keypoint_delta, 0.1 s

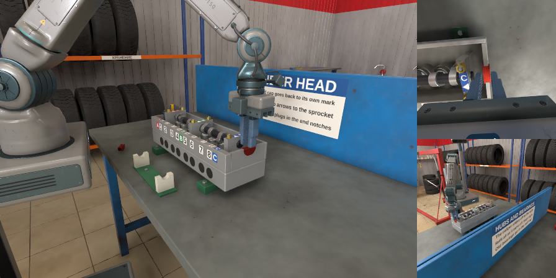R 99 210 561, 0 100 1, 58 0 -82, 17. Base. Camera 1156, 0 34 94, 100 1 0

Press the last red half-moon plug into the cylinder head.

R490465506500500500501500500 B500500500
